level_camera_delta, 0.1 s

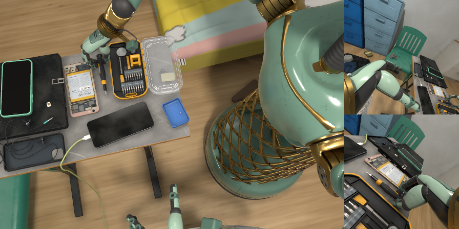R -195 839 413, 3 99 -14, -98 0 -21, 12, tips 13 27 105, 20 52 105, 6 51 105. L -34 640 28, -38 45 81, 78 -32 54, 81, tips 13 10 103, 18 -89 104, 3 -89 105. Camera 853, 0 95 30, 100 0 0

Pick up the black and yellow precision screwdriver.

R500501500490500498499t500501500i500500500m499500500 L500500500500500500500
